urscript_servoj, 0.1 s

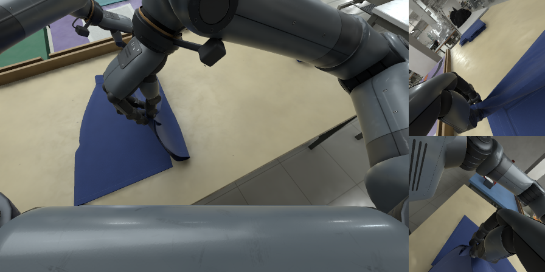R joints 73 36 -46 129 102 -76 -7, 307 112 237, -1 0 -100, -40 92 0, 0, tips 15 40 124, 24 54 125, 6 54 126, -13 48 121. L joints 69 66 -66 78 112 -54 -46, 688 262 103, 11 2 -99, -46 89 -3, 2, tips 17 -43 121, 25 -61 125, 6 -61 124, -13 -55 121. Torso joints 576. Base. Head 0 62. Camera 115 0 511, 47 0 -88, 0 -100 0
servoj([1.2823, 0.6204, -0.7970, 2.2572, 1.7758, -1.3341, -0.1169]) # right
rq_move(255) # right
set_thumb([0.015, 0.040, 0.124]) # right
set_index([0.024, 0.054, 0.125]) # right
set_middle([0.006, 0.054, 0.126]) # right
set_ring([-0.013, 0.048, 0.121]) # right
servoj([1.2090, 1.1560, -1.1443, 1.3653, 1.9623, -0.9490, -0.7988]) # left
rq_move(249) # left
set_thumb([0.017, -0.043, 0.121]) # left
set_index([0.025, -0.061, 0.125]) # left
set_middle([0.006, -0.061, 0.124]) # left
set_ring([-0.013, -0.055, 0.121]) # left
set_torso([0.576])
set_base([0.000, 0.000, 0.0000])
set_head([-0.0001, 1.0821])

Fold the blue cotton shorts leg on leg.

servoj([1.2963, 0.5646, -0.8635, 2.2444, 1.7051, -1.2956, -0.0853]) # right
set_thumb([0.022, 0.076, 0.107]) # right
set_index([0.022, 0.033, 0.116]) # right
set_middle([0.006, 0.042, 0.120]) # right
servoj([1.1861, 1.1765, -1.1313, 1.3744, 1.9738, -0.9503, -0.8374]) # left
rq_move(255) # left
set_thumb([0.020, -0.065, 0.110]) # left
set_index([0.023, -0.043, 0.117]) # left
set_middle([0.006, -0.052, 0.120]) # left
set_base([0.000, 0.000, -0.0002])
